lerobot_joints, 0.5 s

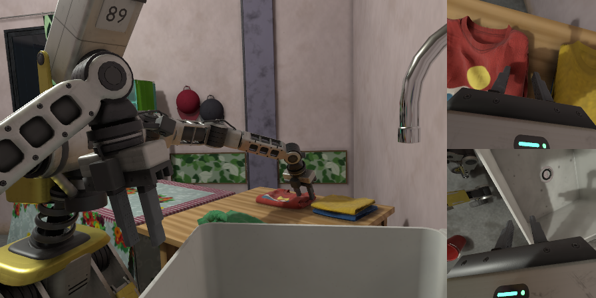R joints 63 56 -36 127 -89 115 -25, 358 -234 232, 15 9 -98, 99 -4 14, 34. L joints 64 76 -82 50 67 -54 -124, 393 757 39, 12 51 -85, 94 -32 -6, 46. Torso joints 307. Base. Camera 642 -620 400, -39 91 -12, 92 38 -5
{"right_j1.pos": 63.4, "right_j2.pos": 56.3, "right_j3.pos": -35.8, "right_j4.pos": 127.5, "right_j5.pos": -88.6, "right_j6.pos": 115.2, "right_j7.pos": -24.6, "right_grip.pos": 31, "left_j1.pos": 63.7, "left_j2.pos": 76.0, "left_j3.pos": -82.3, "left_j4.pos": 50.1, "left_j5.pos": 67.5, "left_j6.pos": -54.2, "left_j7.pos": -123.7, "left_grip.pos": 42, "t1.pos": 306.6, "forward.pos": 0.0, "left.pos": 0.0, "turn_left.pos": 0.0}

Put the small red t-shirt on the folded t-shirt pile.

{"right_j1.pos": 63.4, "right_j2.pos": 56.3, "right_j3.pos": -35.9, "right_j4.pos": 127.4, "right_j5.pos": -88.7, "right_j6.pos": 115.3, "right_j7.pos": -24.5, "right_grip.pos": 31, "left_j1.pos": 61.8, "left_j2.pos": 74.0, "left_j3.pos": -82.6, "left_j4.pos": 47.4, "left_j5.pos": 67.8, "left_j6.pos": -52.2, "left_j7.pos": -123.5, "left_grip.pos": 42, "t1.pos": 306.6, "forward.pos": 0.0, "left.pos": 0.0, "turn_left.pos": 0.0}
